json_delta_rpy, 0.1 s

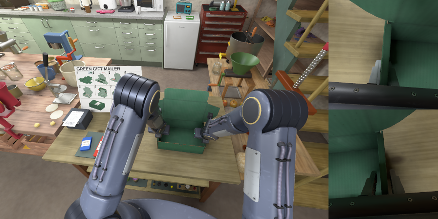R 539 -103 34, 42 4 -90, 6 -100 -1, 26. L 529 134 22, 40 2 -91, 6 -100 0, 9. Base. Head 11 47. Camera 51 15 741, 67 14 -73, 20 -98 0

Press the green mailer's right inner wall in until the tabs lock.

{"right": {"position": {"x": 0.0, "y": -0.6, "z": -0.7}, "rotation": {"roll": -0.2, "pitch": 0.0, "yaw": 0.0}}, "left": {"grip": 0.08}}
